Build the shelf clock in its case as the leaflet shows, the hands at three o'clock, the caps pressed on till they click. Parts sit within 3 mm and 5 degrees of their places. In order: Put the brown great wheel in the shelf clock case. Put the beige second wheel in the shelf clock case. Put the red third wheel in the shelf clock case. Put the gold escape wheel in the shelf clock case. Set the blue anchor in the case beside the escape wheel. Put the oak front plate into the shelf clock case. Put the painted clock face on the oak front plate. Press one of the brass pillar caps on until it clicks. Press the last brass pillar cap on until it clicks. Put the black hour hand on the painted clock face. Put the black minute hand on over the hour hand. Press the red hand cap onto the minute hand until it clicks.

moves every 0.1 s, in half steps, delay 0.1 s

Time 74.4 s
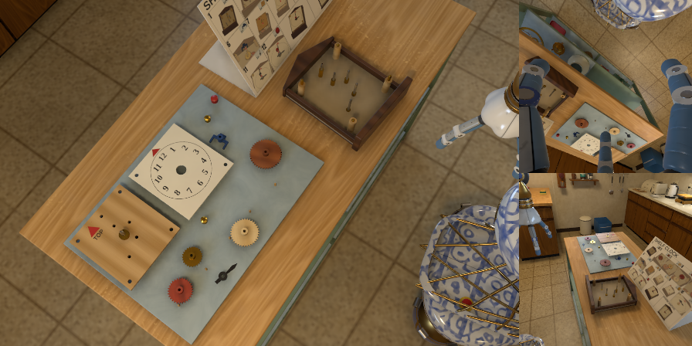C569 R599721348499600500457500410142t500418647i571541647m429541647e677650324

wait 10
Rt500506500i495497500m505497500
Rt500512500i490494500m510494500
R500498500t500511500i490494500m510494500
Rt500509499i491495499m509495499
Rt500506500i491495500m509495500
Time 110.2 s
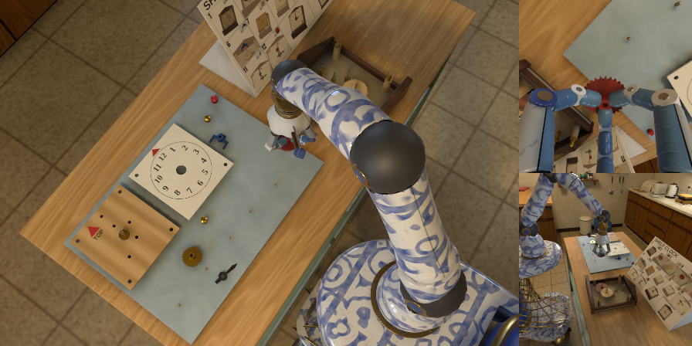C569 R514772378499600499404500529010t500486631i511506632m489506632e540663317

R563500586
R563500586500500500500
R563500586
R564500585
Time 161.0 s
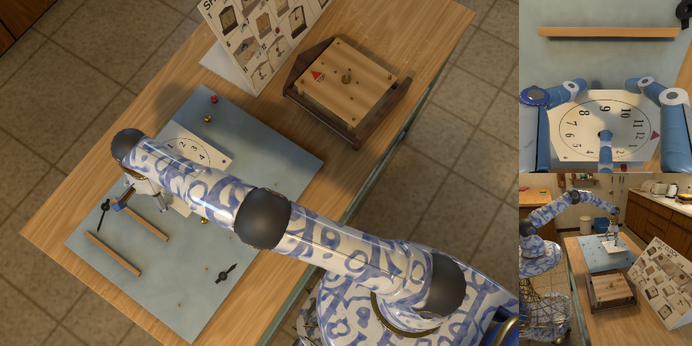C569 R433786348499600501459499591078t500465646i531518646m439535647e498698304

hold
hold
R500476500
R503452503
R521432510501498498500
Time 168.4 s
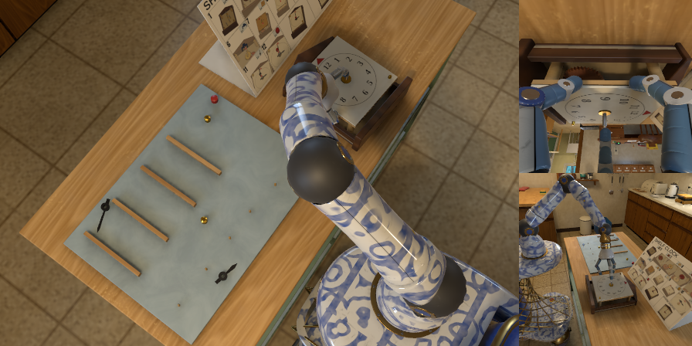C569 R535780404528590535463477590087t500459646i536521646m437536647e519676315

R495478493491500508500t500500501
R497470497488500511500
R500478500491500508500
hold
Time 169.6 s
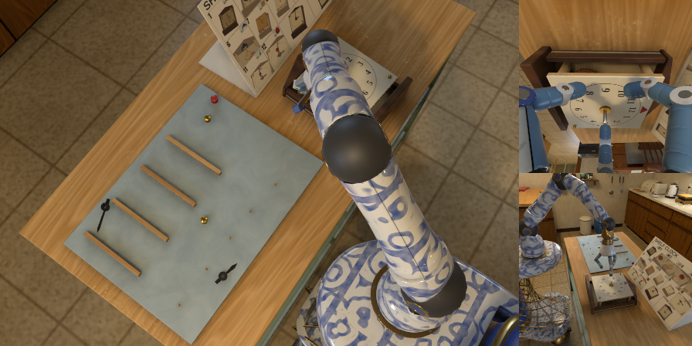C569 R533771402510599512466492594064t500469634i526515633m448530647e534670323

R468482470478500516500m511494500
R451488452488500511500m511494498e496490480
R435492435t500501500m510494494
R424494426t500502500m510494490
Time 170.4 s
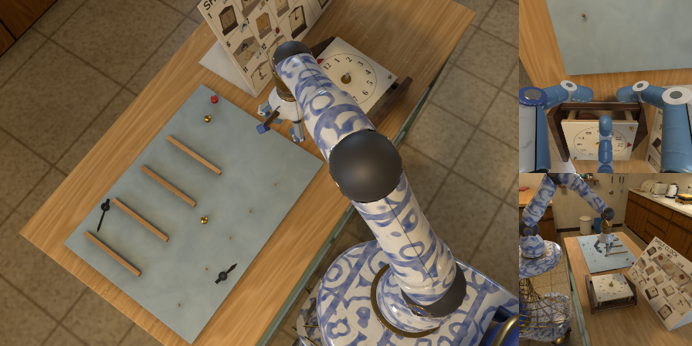C569 R507767377500600501465499594035t500476633i520512633m475515634e531664308

R421500423t500501498i494497497m506496497
R421500423t500499500i499500500m501499500
R422500425500498503500t500503499i497498498m504497498
R422500425t500507498i493496496m508495496
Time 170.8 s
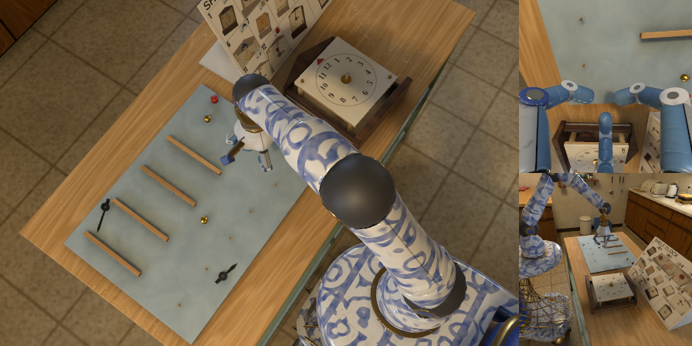C569 R489767360500600501465499594029t500476632i517510631m480512632e528664300

R421500423t500501501i503501501m500500501
R422506425500500500500t500498502i505503503e469514462
R424516426
R430536431
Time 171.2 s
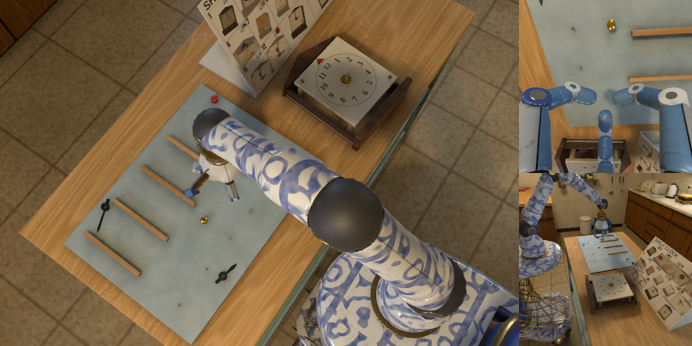C569 R471768343500600501464499593027t500478632i518511632m481511632e521667292

R441558443
R462580464
R483590486
R497574497
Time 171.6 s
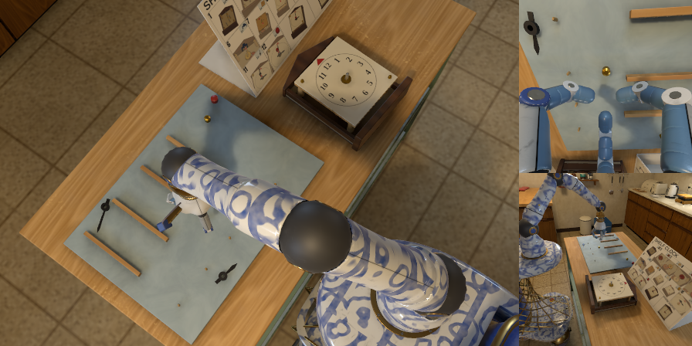C569 R460782333500600501464499593029t500477633i520511633m480511632e511675290

R503550500
R504526501
R502508501
hold
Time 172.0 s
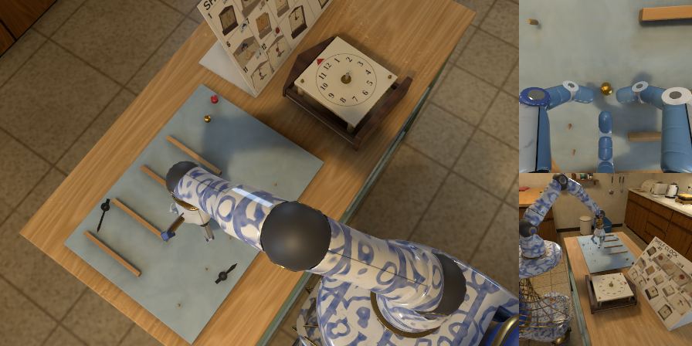C569 R460792333499600501464499593030t500477633i520511633m480511632e509678292

R500500500
R500502500500498500500
R500514500
R499528502
R499532502
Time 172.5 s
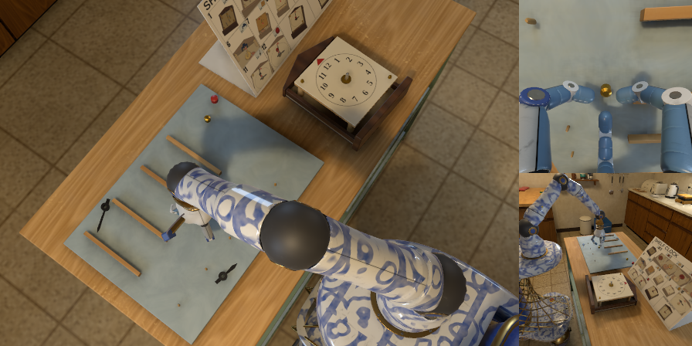C569 R460794333499600501464499593030t500477633i520511633m480511632e507679292

R500526500
R502514501
R502504501
hold
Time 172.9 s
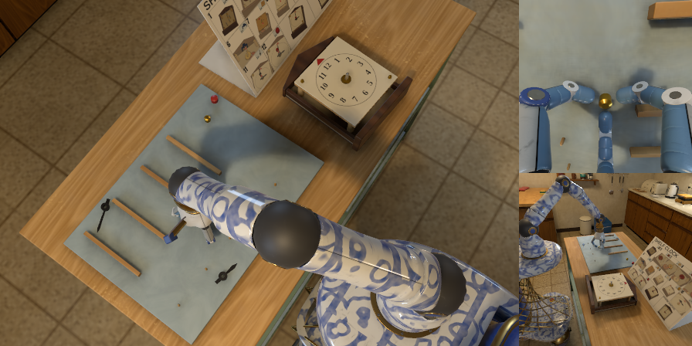C569 R460799333499600501464499593030t500477633i520511633m480511632e506681293

hold
Rt500504500i498499500m502499500
Rt500506500i496497500m504498500
hold
Rt500504500i496497500m504498500
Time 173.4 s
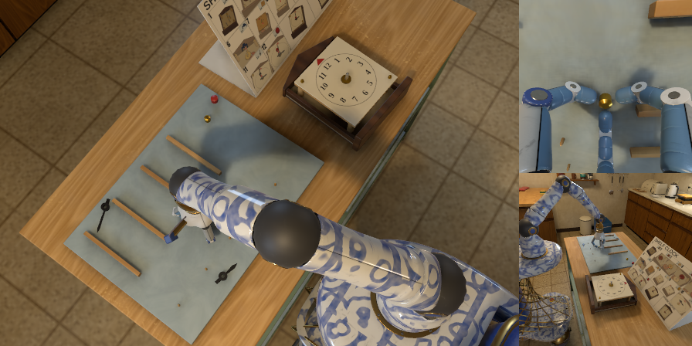C569 R460799333499600501464499593023t500482633i517510633m483510632e506681293

Rt500503500i496498500m504498500
R500500500t500503500i496498500m504498500
Rt500504500i495498500m504498500
Rt500502500i499500500m504498500
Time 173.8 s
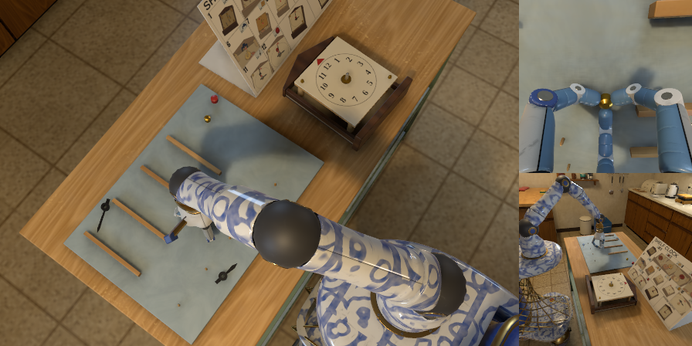C569 R460799333499600501464499593014t500485633i513507633m487508633e506681293

Rt500501498i497498498m502498498
Rt500505496i492495494m507496494
Rt500507495i490494492m509495493
Ri491495493
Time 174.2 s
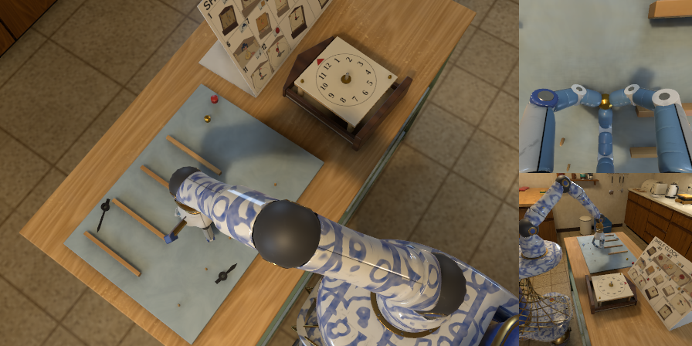C569 R460799333499600501464499593011t500486632i512507632m488507631e506681293

Rt500506496m508496495
hold
hold
R500490500
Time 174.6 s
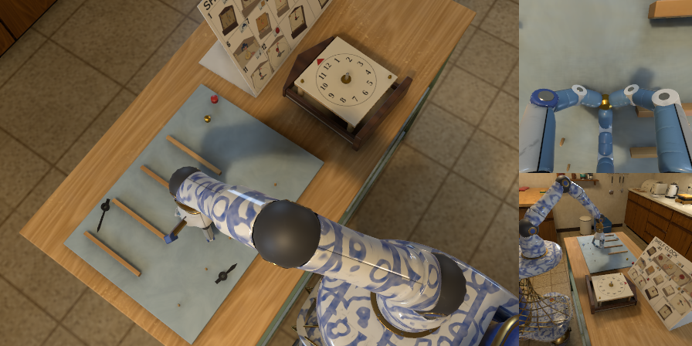C569 R460799333499600501464499593011t500487632i512507632m488507631e506681293

R500478500
R500460500
R502444501
R506424508
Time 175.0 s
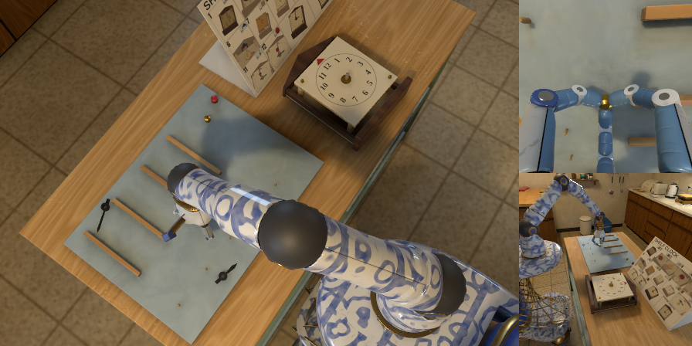C569 R460791333499600501464499593011t500487632i512507632m488507631e509677292

R514412520i491495494m509495494
R528418541t500507496i490494493m510494493e537466503
R541434562t500508495i489493492m511494492
R551456576i488493491m512494492
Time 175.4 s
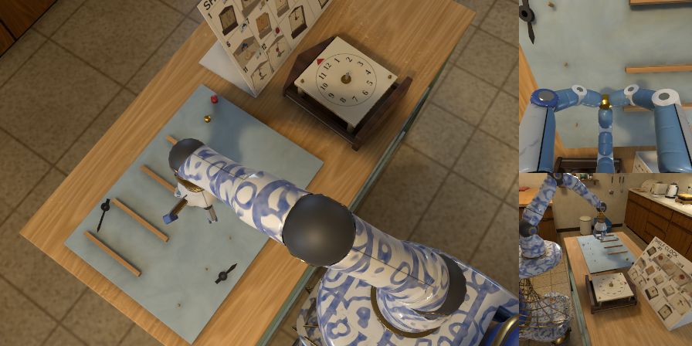C569 R466773341499600501463499593010t500487632i512506632m489506631e518669293

R558474582
R560490587t500505497i492495494m508496495
R560498587
R560500587
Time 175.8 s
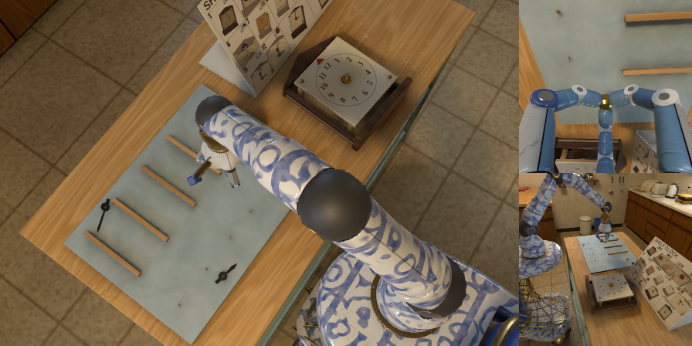C569 R479770360499600501464499593011t500486632i512506632m489507631e522668302

R560498587
R560500587
R560500587
R560500587
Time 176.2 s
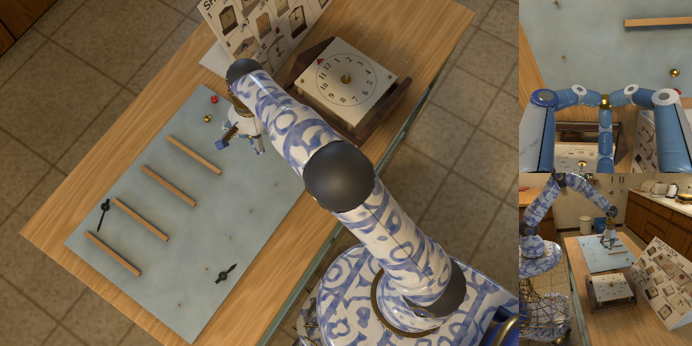C569 R493770379499600501463499593011t500486632i512506632m489507631e525670313

R560500587e506520548
R560498587
R560500587
R561502585
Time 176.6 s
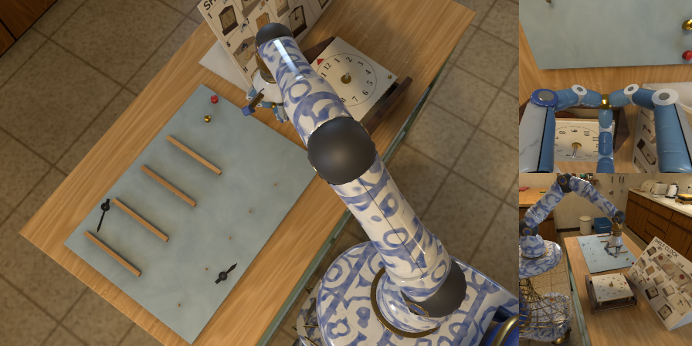C569 R506770398500600501463499593011t500486632i512506632m489507631e527676325

R560504584t500507496i490495493m509495494
R555516580t500506497i491495494m507496495
R547528570t500507496i490495493m509495494
R532536546t500508495i489494492m510494493
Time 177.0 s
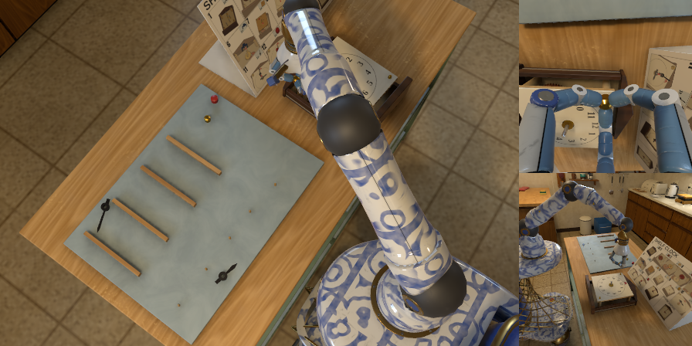C569 R519773415500600501463499593011t500486632i512506632m489507631e531684339

R515536519i488493491m511494492
R505522504
R500506500t500505496i492495494m507496495
hold
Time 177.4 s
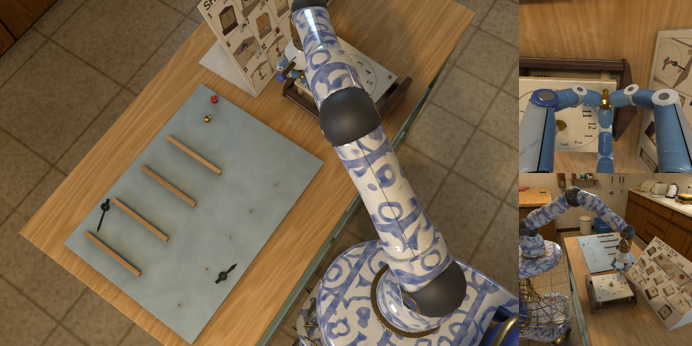C569 R521779418500600501463499593011t500487632i512506632m489506631e532687341

Rt500505497
hold
hold
R499506502500502500500
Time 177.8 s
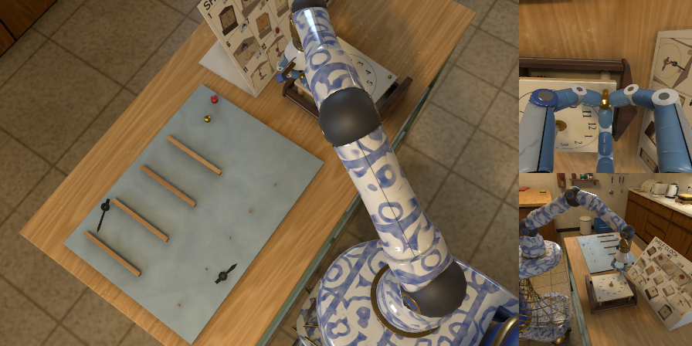C569 R521778417500600501463499593011t500486632i512506632m489506631e532687341

R499514502
R499518502
R500516500
R500512500
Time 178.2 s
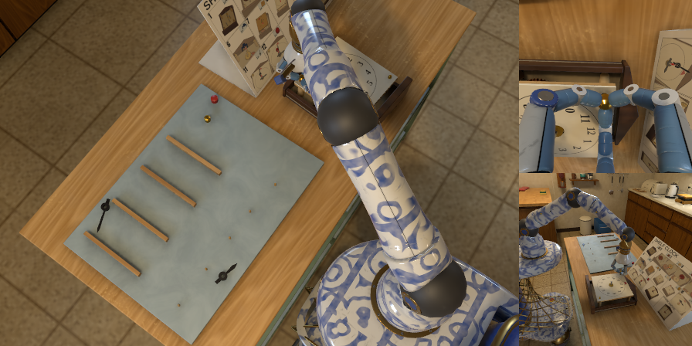C569 R521782418500600501464499593011t500486632i512506632m489506631e531689342

R500512500
R500512500
R500512500t500506496i491495494m508496495
R500514500t500507496i490495494m509495494
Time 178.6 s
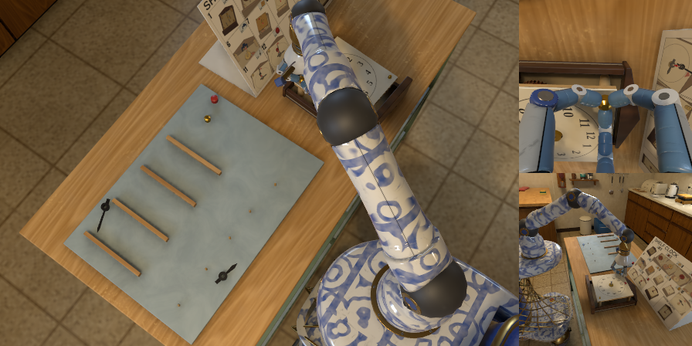C569 R521783418500600502464498593011t500486631i512506631m488506631e531689343

Rt500508495i489494493m511494493
R500508500t500509496
R500504500
R500496500
R499492502
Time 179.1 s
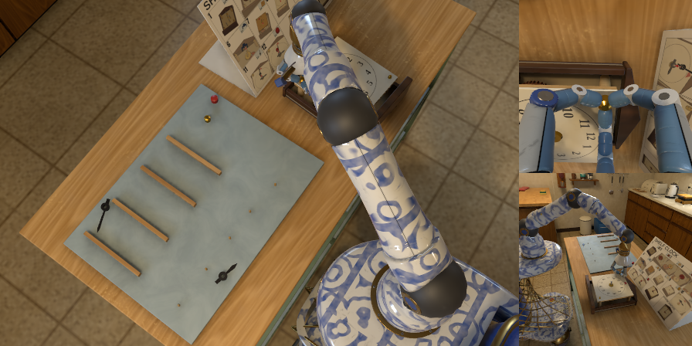C569 R521783418500600501464499593010t500487632i512506631m488506631e531689343

R499492502i488493491
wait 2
Rt500507496i491495494m509495494
Rt500502498i497498498m503498498
Rt500499500i501500500m500501500
Rt500499500i501501500m499501500
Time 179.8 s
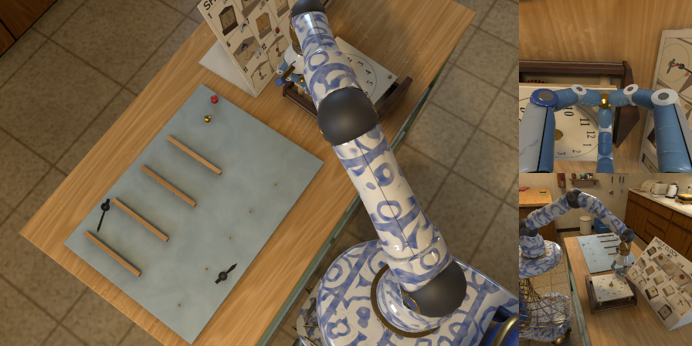C569 R521783418500600501464499593013t500485633i512506632m487506632e531689342

Rt500499499i501501499m499501499
Rt500498499i502501499m498501499
Rt500495500i505503500m495503500
Rt500493500i506504501m494504501
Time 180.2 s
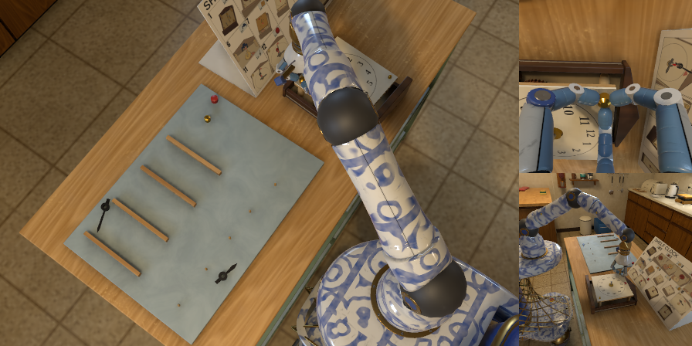C569 R521782418500600501464499593019t500482633i515508632m485508632e531689342

Rt500495500i505504501
hold
hold
hold
hold
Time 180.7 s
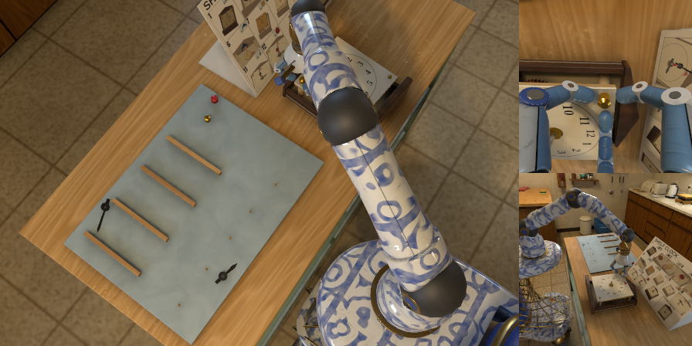C569 R521782418500600501464499593030t500477633i520511633m480511633e531689342

hold
R500480500
R494460498
R471450491
R444452483500502500500
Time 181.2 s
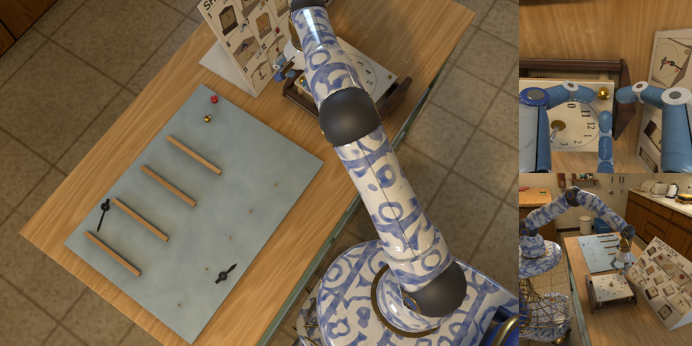C569 R518775417500600502464498593030t500477633i520511633m480511633e531686340

R420466476500504500500
R410484472
R406496471500504500500e456520480
R403500471500504500500
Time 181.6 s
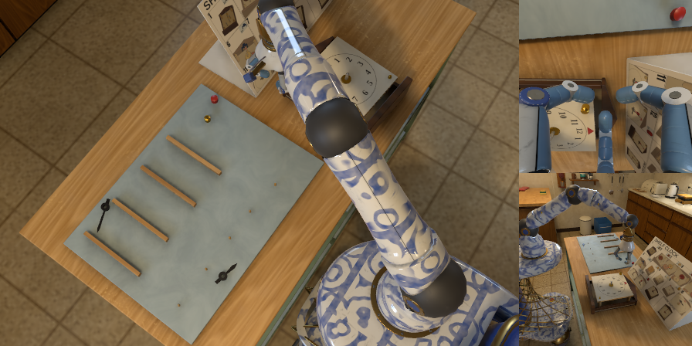C569 R499771411500600502467498594030t500477633i520511633m480511633e524688335

R403500471500504500500
R404502470499504502500
R406506471499504502500
R407514472502504501500
